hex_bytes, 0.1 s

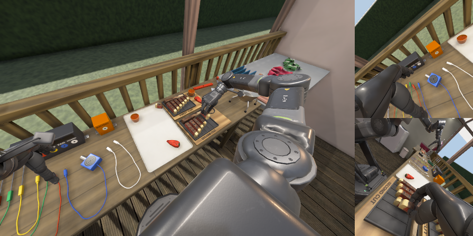R 191 519 498, -18 98 -12, -80 -22 -56, 14, tips 15 33 124, 23 62 125, 6 62 125, -10 43 56, -22 42 51. L -374 377 131, 0 100 0, 65 0 -76, 96, tips 15 12 123, 21 -106 124, 4 -106 125, -13 -107 122, -28 -104 102. Base. Head -41 47. Camera 612, 2 76 65, 100 -3 0

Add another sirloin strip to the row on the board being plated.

7FE7F481A80A809802FF3800800800800800800800800800800800800800800800800800800800800800000800800800800800800800800800800800800800800800800800800800800
